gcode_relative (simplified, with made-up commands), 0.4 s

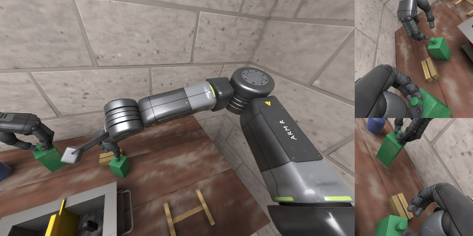R 475 65 156, 0 0 -100, 82 58 0, 31, tips 15 24 124, 24 70 126, 6 70 125, -10 40 66, -22 39 60. L 545 269 181, 1 0 -100, -18 98 0, 7, tips 15 -36 124, 24 -59 126, 6 -57 125, -10 -41 57, -21 -40 52. Base. Camera 185 -32 525, 69 -32 -65, -36 -93 8

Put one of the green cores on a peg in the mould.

T1 G91 G1 X1.3 Y-0.2 Z-3.9 A0.0 B0.1 C-0.2 S31.2
T2 G91 G1 X-86.5 Y-8.2 Z40.8 A-0.1 B0.3 C-12.1 S0.0
T2 M100 (ring) -0.5 -1.5 -1.1
T2 M100 (little) -0.3 -0.9 -0.8
